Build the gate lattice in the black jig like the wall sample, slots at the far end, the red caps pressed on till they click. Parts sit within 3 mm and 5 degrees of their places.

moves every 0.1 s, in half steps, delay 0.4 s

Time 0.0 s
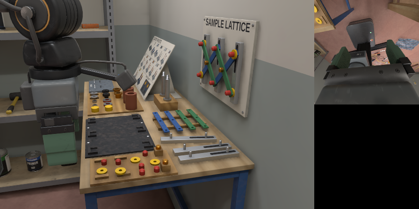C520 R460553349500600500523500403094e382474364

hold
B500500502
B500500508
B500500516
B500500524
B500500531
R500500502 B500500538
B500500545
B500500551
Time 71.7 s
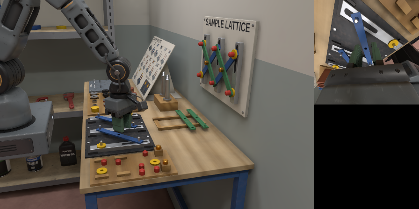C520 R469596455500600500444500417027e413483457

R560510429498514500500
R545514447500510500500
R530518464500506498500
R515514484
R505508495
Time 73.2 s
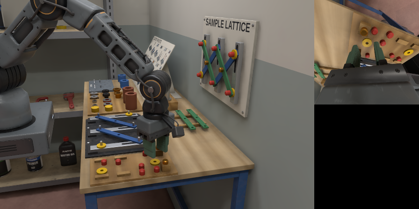C520 R495600424500600500427500432037e431499442

R500510500
R500504500
hold
R500500500500500500463
hold
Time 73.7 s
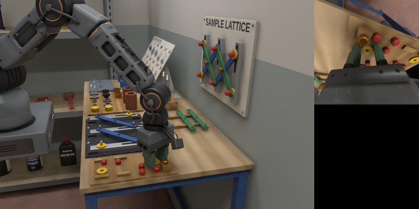C520 R495608424500600500427500432037e434503442

hold
hold
hold
hold
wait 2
R500472500
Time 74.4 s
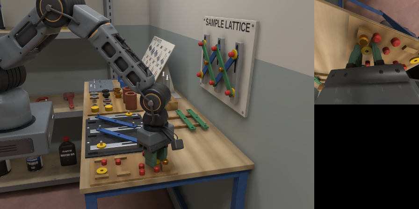C520 R495608424500600500427500432028e434503442

R497446504
R479442527500496500500
R460454556500492500500
R445474574500488500500
R440490583502484502500
R437498587502482502500
R437500587500480500500
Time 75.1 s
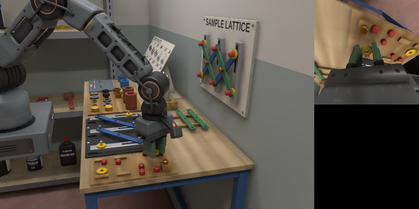C520 R493599427501600500428500431028e429497444

R437500587500478500500
R437500587502476500500
R437500587502476500500
R437500587502476502500
R437500587502478502500
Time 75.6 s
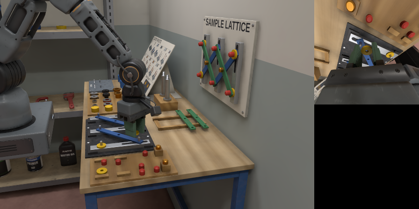C520 R477596449501600500439500420028e418486455

R437500587500478500500
R437500587500478500500
R439500587502480500500
R442502584502484500500
R445506576502486500500
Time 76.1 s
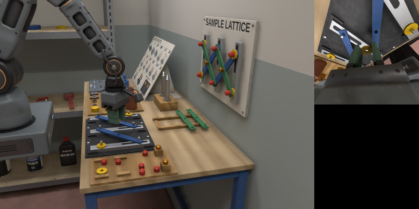C520 R459596474500600500459500409028e407480464

R458508560502490502500
R473510540
R489510520500498500500
R497508508
hold
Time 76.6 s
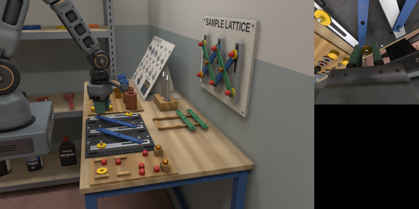C520 R442597497501600500475500403028e399478473

hold
hold
hold
hold
R500502500
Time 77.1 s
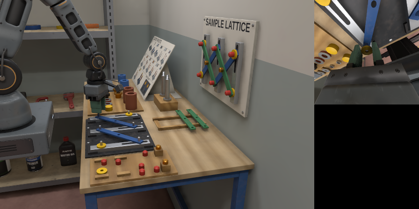C520 R438599502500600500478500403028e400479476

R500506498
R502510498
R500510500
R500510500
R500510500
R500512500
R500512500
R500510500
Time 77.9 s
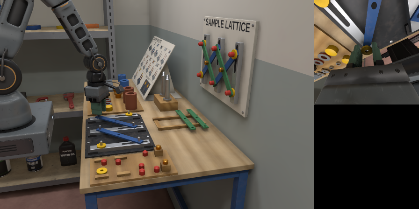C520 R439600502500600500478500403028e401479477

R500508500
R500506500
hold
hold
R500500500502500500510
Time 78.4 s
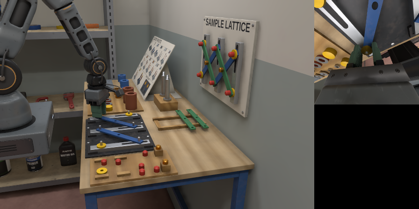C520 R439604502500600500478500403028e403481478

R500500500500500500508
hold
hold
hold
hold
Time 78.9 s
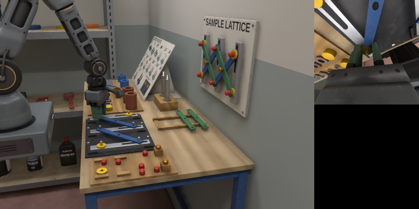C520 R439604502500600501478501403028e404481479

hold
hold
R500474498
R502450490500504500500
R509454455502510500500
R517474422500518500500
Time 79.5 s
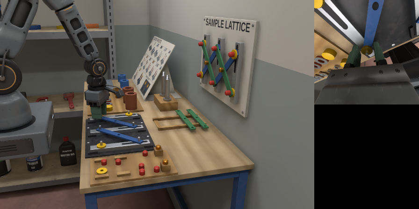C520 R439604502500600500478500403036e404481479

R522488404500524500500
R522496402500528500500
R520502402498532502500
R522502402498534502500
R520502404498534500500
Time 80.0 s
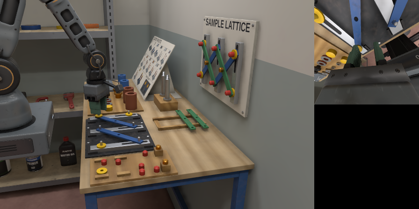C520 R441595490500600501468501405036e397477470

R520502406498534500500
R521502408498534500500
R521502408500534500500
R522500406500534500500
R522500404498534500500
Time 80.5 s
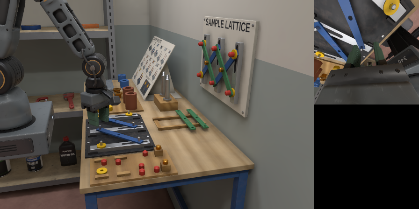C520 R447595463500600501441501420036e398476461

R522502402498534500500
R523504400498532500500
R522508404498528500500
R519512412498522500500
R515514434498516500500
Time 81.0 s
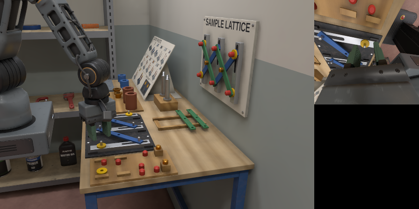C520 R453595438500600501418501443036e403478452

R509516457500510500500
R506514479
R501510494
R500504500498500500500
hold
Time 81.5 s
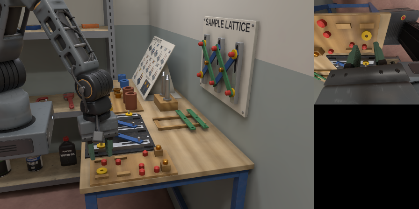C520 R457598415501600501408501462036e409483441

hold
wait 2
R502520500
R502540500498500502500
R500540500
R500530500500500500500
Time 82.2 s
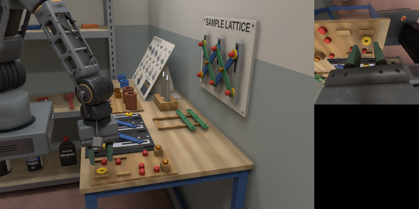C520 R458599414500600501407501463036e411484439

R500518500
R500510500
hold
hold
R500500500500500500464
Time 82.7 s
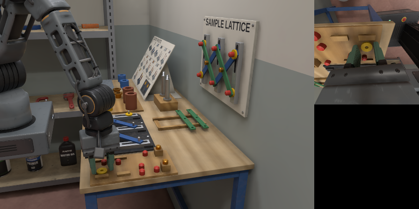C520 R458607414500600500407500463036e416488436

hold
hold
hold
hold
hold
hold
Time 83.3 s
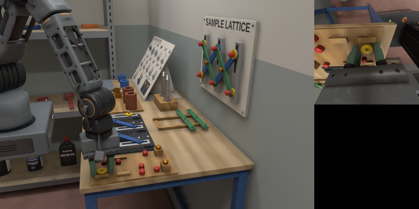C520 R458609414500600500407500463034e417489436

hold
R500474500
R501448504500498500500
R514444525500488500500
R532454550500474500500
R543472570500460500500
R547490581502448500500
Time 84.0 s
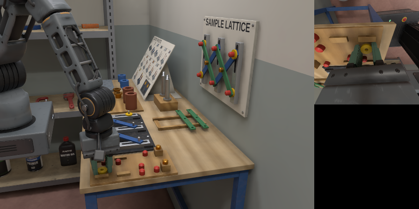C520 R458606414500600500407500463027e415488437

R549500583502442500500
R549502581500440500500
R548504579500446500500
R545506574502454500500
R535508556502468500500
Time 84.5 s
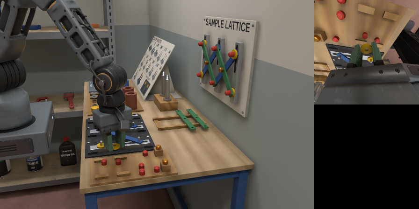C520 R467596428500600500422500437027e413484446

R522510536500482498500
R511510518500492498500
R503508505
hold
hold
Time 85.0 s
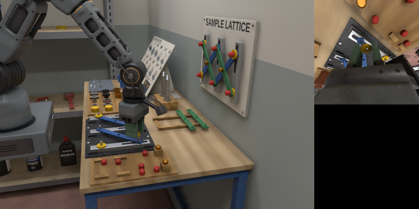C520 R479597449499600500459500409027e420487454

hold
R500500500
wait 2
R500502500
R500506500
R500508500
R500510500
R500512500
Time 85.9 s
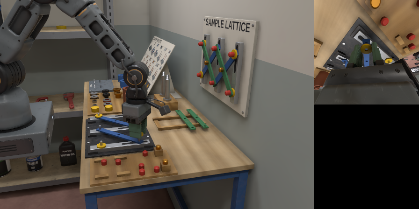C520 R481599451500600500462500407027e422489455

R500512500
R500510500
R500510500
R500512500
R500508500
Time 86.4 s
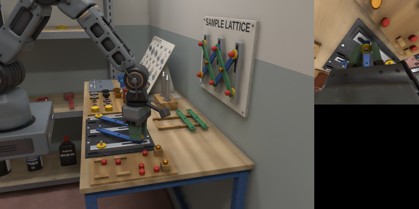C520 R481601451500600500462500407027e423490455

hold
hold
R500500500500500500510
R500500500500500500509
hold
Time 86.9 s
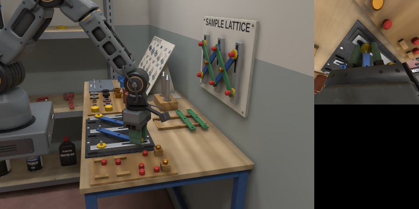C520 R481604451500600500462500407027e425491455

hold
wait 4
R502476502500498500500
R505452507500492500500
R524454528500472500500
R544472552500452500492
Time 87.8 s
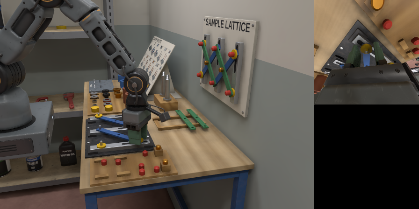C520 R481604451500600500462500407036e425491455

R547488558500442500500
R542496552500440500500
R539500547500440498500
R537502545500440498500
R536500542500438500500
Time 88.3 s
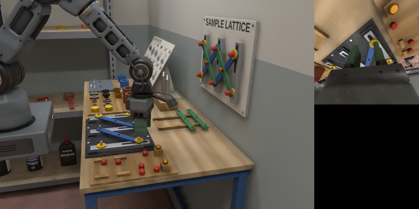C520 R486596457500600500482500402036e423489458

R534500540500438498500
R534500542500440498500
R534500540500440498500
R534500540500440498500
R532500540500440500500
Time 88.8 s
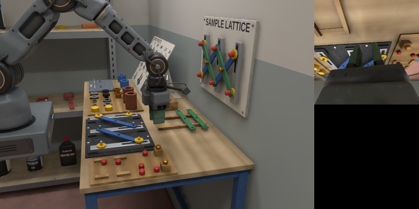C520 R497595470501600500540500408028e429495464

R534500542498440500500
R536500542498440498500
R537502545500440498500
R539502547500440498500
R542506552498442498500
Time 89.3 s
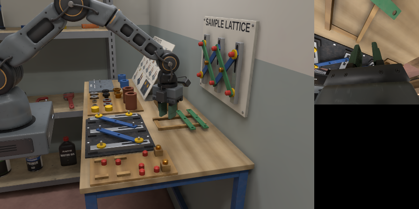C520 R506595482502600501584499446028e434501469

R542508552498446498500
R536514542500458498500
R526516529500474498500
R514512514500488498500
R503508505
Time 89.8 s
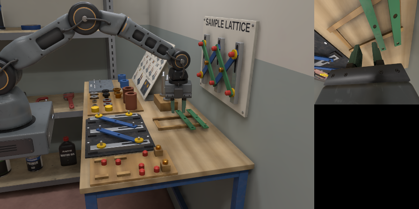C520 R517595495503600501600497501028e441512475

hold
hold
hold
hold
hold
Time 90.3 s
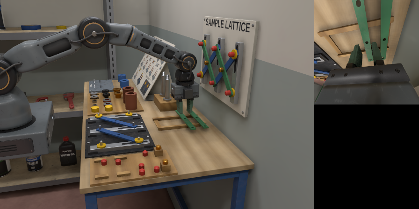C520 R523599502504600501597496524028e444522479

R502518500
R504536501
R502538500
R502526500
R500516500
R500510500
hold
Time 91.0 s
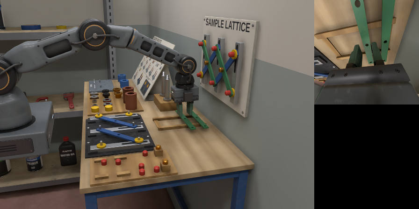C520 R523603502504600501597496523028e445524479

hold
R500500500500500500472
hold
hold
hold
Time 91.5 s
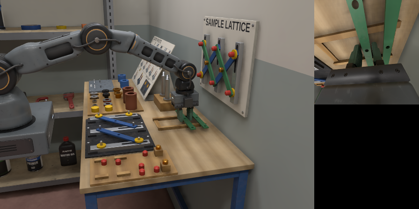C520 R523607502504600501597496523028e446526479

hold
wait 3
R500472500
R496444499500502500500
R464442494500510500500
R427458488500518502500
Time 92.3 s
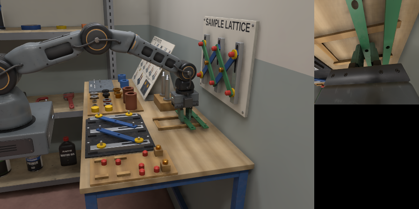C520 R523607502504600501597496523020e446526479

R405474484500526502500
R399490483500532502500
R403500484500536502500
R407500485500536500500
R409498485500536500500
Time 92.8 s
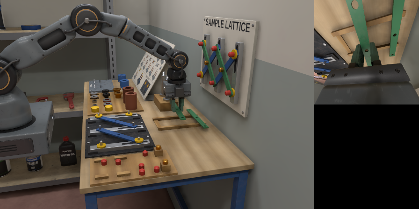C520 R513596500504600501599496514020e440512478

R409498485500536502500
R407500485500536502500
R405500484500536502500
R405500484500534500500
R409504485500528500500
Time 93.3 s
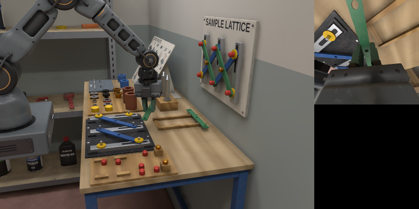C520 R486596496504600500598496479020e424493475

R429508488500518502500
R455510493500510502500
R478510496
R494506499500502500500
R500502500
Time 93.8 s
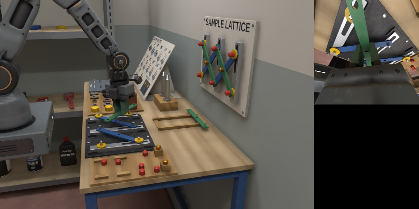C520 R460597492503600499587496451020e410482473

hold
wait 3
R500502500
R500506500
R500508498498500500500
R500510498
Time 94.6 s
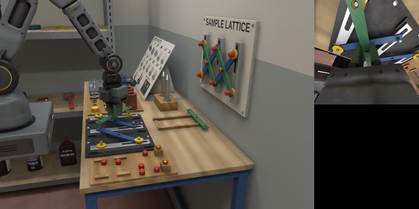C520 R456599491503600499585497448020e408481472

R500510500
R500510500
R500510500
R500510500504500501500
R500508500504500503500
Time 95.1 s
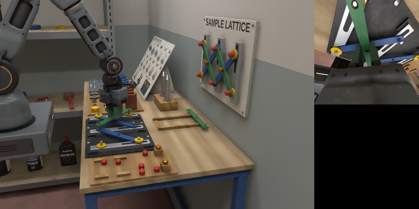C520 R456601491503600498585496448020e409482473

R500506500503500505500
R500506500
hold
R500500500
hold
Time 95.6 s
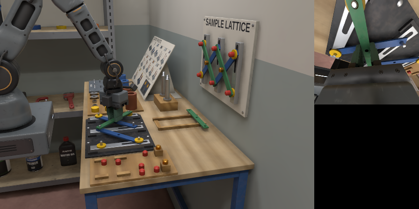C520 R456603491502600499585498448020e412483474

R500500500500500502500
hold
R500498500
R500500500500500500510
R500500500500500500507
hold
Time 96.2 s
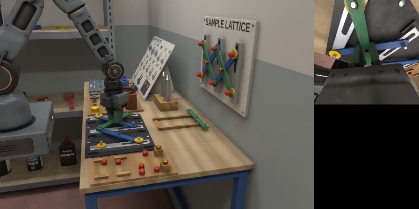C520 R456604491500600500585500448020e413484474

hold
hold
hold
hold
hold
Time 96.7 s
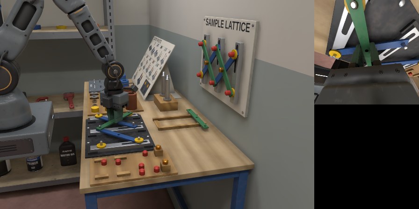C520 R456604491500600500585500448021e413484474

R502474500
R512452502500498498500
R543456507501490496500
R577474513501482494503
R595490516501476492500
R595498516502472488500
R595500516500470486500
